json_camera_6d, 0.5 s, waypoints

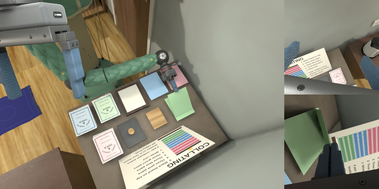R 198 -26 1050, 41 91 1, 17 -6 -98, 1. L -157 -7 290, 9 92 37, -98 2 20, 110. Base. Camera 1859, 2 -38 -93
{"right": {"position": [0.198, -0.026, 1.050], "rotation": [0.898, -0.402, 0.179, 0.168, -0.062, -0.984], "gripper": 0.001}, "left": {"position": [-0.157, -0.007, 0.290], "rotation": [-0.183, 0.380, -0.907, -0.979, 0.018, 0.205], "gripper": 0.110}, "base": [0.000, 0.000, 0.000]}

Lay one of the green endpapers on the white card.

{"right": {"position": [0.188, -0.034, 1.006], "rotation": [0.898, -0.403, 0.179, 0.081, -0.248, -0.965], "gripper": 0.000}, "left": {"position": [-0.156, -0.007, 0.289], "rotation": [-0.182, 0.380, -0.907, -0.979, 0.018, 0.204], "gripper": 0.110}, "base": [0.000, 0.000, 0.000]}
